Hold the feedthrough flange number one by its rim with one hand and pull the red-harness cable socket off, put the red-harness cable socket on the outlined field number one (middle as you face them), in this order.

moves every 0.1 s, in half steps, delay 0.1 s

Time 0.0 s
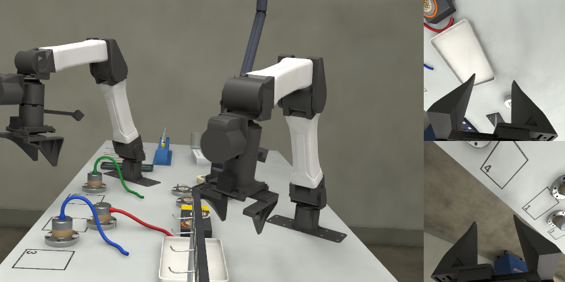C511 R399580534502600501583499444075 L521582452499600502584502445075

hold
R508494501500504503500
R524484500500508506500
R539476490497516508500
R555470475491522514500
R573466462486530518500
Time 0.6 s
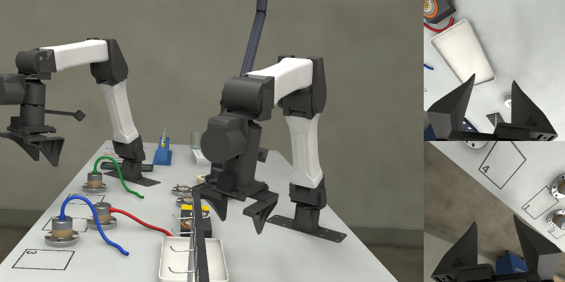C511 R401580533501600501582500442075 L521582452499600502584502445075

R588466455483538520500
R597470449482548522500
R601476445482554522500
R601482443482558522500
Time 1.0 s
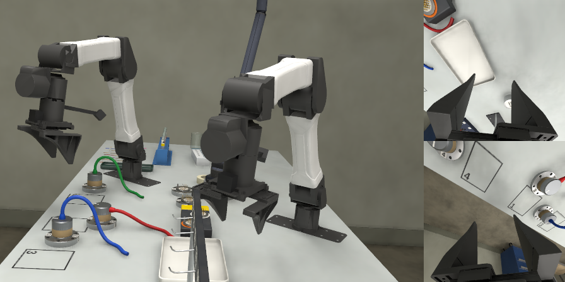C511 R413576527494600496575501434075 L521582452499600502584502445075

R600484441480562520500
R600492438482564522500
R599504434482564522500
R599512437484564522500
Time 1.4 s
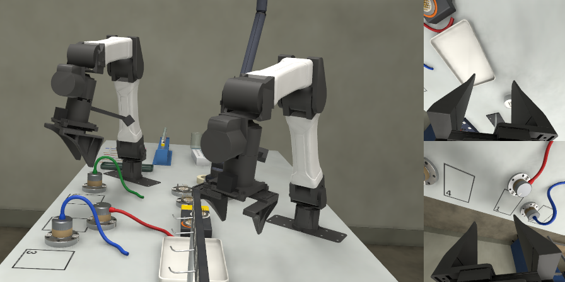C511 R429575519485599492560502420075 L521582452499600502584502445075

R594518441487564522500
R585530436486558520500
R575538431485552516500
R559552443489542515500
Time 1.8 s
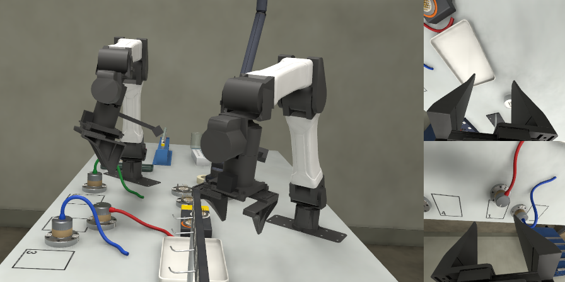C511 R444577512476597490541501409075 L521582452499600502584502445075

R539566460495530512500
R517566471498520510500
R498558480
R491548489500506506500
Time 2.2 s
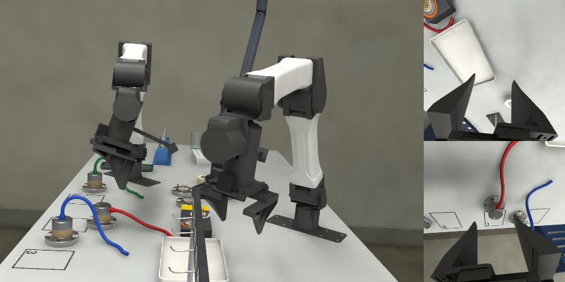C511 R450584507471595492529501404075 L521582452499600502584502445075

hold
hold
hold
R492520497
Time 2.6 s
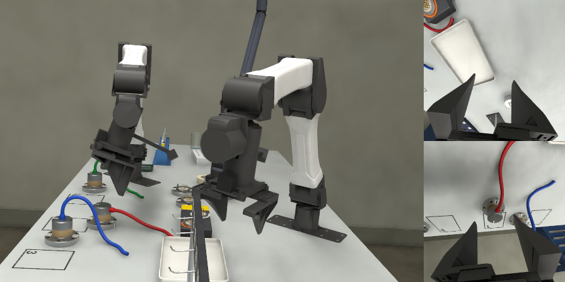C511 R450587507470595492528501404075 L521582452499600502584502445075

R483518499501500502500
R474520501501498502500
R465528499500498500500
R456538499499500498500
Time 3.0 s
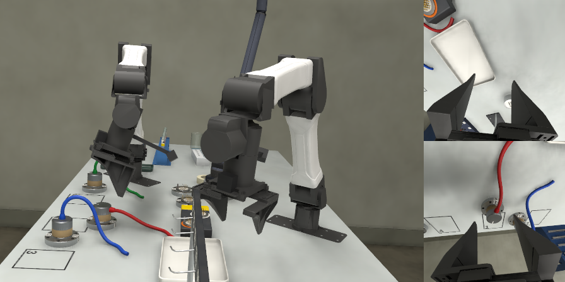C511 R449588506470595492528500404075 L521582452499600502584502445075

R455558497500500497500
R459574496502500496493
R469574492
R478568490500496497490
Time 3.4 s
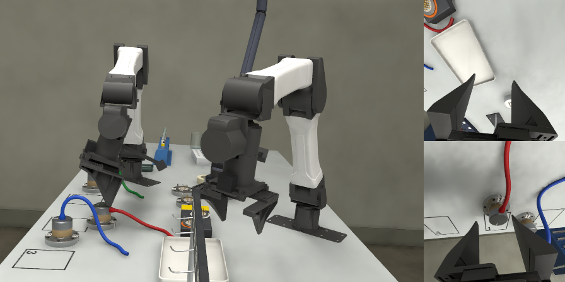C511 R443594507470595494527502404068 L521582452499600502584502445075

R484558490500496497500
R487552498
hold
R494528500
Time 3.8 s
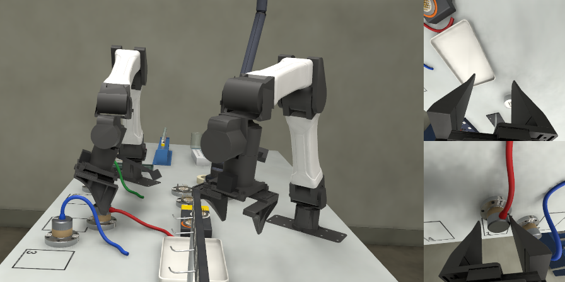C511 R441600506471595493527501404058 L521582452499600502584502445075

hold
R497522503503500497460
R497522505504500499460
R497522508506500498460
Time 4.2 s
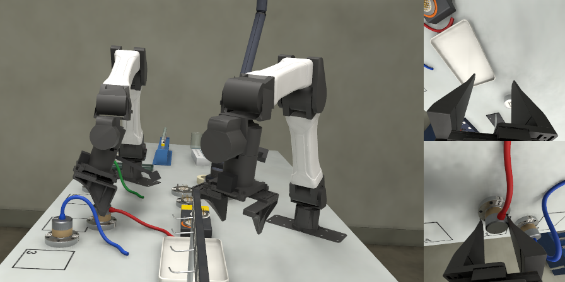C511 R441600504471595490528499404042 L521582452499600502584502445075

R495524512507500499490
R496524511507500499490
R496524511507500499490
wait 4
R497480503499500498500 L500470503497506508500
R499436493490500498500 L498444507495512518500
R498404491485498498500 L495420512491520529500
R498374491479496494500 L490402516489526539500
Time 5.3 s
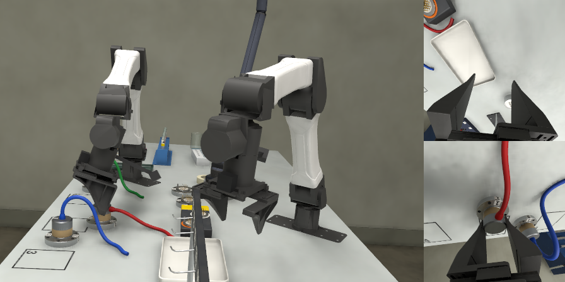C511 R441600505471595490528499404041 L521581453498600502583503444075

R502352487467492489500 L486402518486530547500
R505338485454490482500 L479414519487534552500
R511336485446486475500 L474430522488538553500
R517344485444482472500 L470444526490540552500
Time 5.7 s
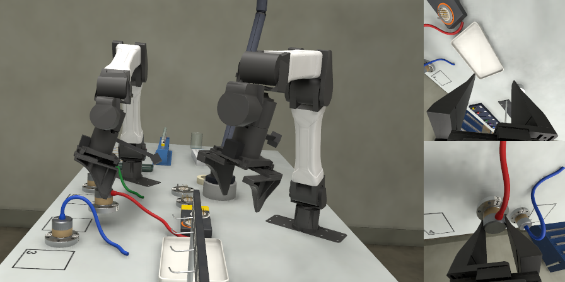C511 R441588506475595484530492405041 L519569454480598497575513435075

R522362486443480468500 L465452530491542553500
R528380486443476468500 L463454530489542555500
R531394484441476467500 L457454530486544557500
R532398479438474466500 L457454530485542559500
